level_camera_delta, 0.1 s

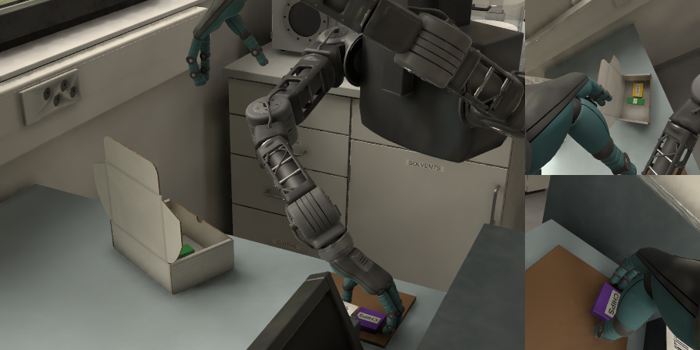R 188 836 1141, 3 100 -1, 88 -3 -47, 67, tips 15 5 124, 21 88 125, 4 87 126, -13 88 121. L -59 425 1325, 31 95 -8, 92 -33 -23, 96, tips 15 12 123, 21 -106 124, 4 -106 125, -12 -107 122. Base. Camera 859, 0 43 90, 100 1 0

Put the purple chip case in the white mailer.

R499502501500500500492t500507500i500495500m500495500r500495500 L500500500t500500500i500500501m500499500r499500500
